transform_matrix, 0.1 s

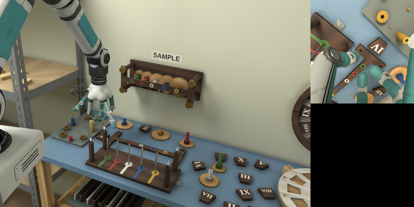R 550 -131 138, -1 -1 -100, 89 -45 0, 26, tips 0 -22 146, 110 -36 132, 12 17 146, -12 17 147, -111 -36 131. Base. Camera -422 -462 688, 90 10 -43, 14 -99 6
matrix: 0.453 0.892 -0.006 0.550 0.892 -0.453 -0.006 -0.131 -0.008 -0.002 -1.000 0.138; gripper: 0.026; thumb: 0.000 -0.022 0.146; index: 0.110 -0.036 0.132; middle: 0.012 0.017 0.146; ring: -0.012 0.017 0.147; little: -0.111 -0.036 0.131
base: 0.000 0.000 0.000

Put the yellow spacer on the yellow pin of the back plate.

matrix: 0.308 0.952 -0.001 0.593 0.952 -0.308 -0.001 -0.097 -0.001 0.000 -1.000 0.137; thumb: 0.000 -0.021 0.147; index: 0.114 -0.037 0.128; little: -0.113 -0.036 0.129
